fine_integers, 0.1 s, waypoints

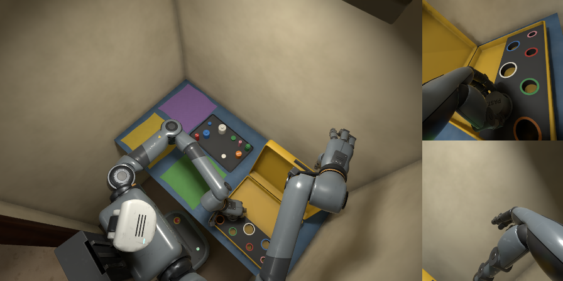R 648 -205 565, 44 16 -88, 83 29 47, 96, tips 17 -13 122, 29 106 123, 6 107 125, -18 107 121. L 385 -133 52, 0 -1 -100, -75 66 0, 43, tips 17 -16 124, 26 -76 125, 6 -76 125, -14 -42 57. Camera 189 -209 1261, 27 33 -91, 77 -63 0
64818,-20526,56471,16275,22861,5809,9600,1684,-1265,12195,2906,10599,12348,560,10691,12459,-1797,10682,12107,38454,-13296,5217,12905,-28617,92,4342,1704,-1592,12365,2620,-7617,12472,560,-7552,12493,-1350,-4224,5659

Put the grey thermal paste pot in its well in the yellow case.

64867,-20500,56429,16271,22862,5807,9600,1683,-1259,12197,2905,10594,12350,560,10686,12460,-1797,10676,12109,38418,-13286,4732,12900,-28623,91,2904,1865,-3263,12075,2522,-6888,12374,560,-6656,12282,-1325,-4095,5796
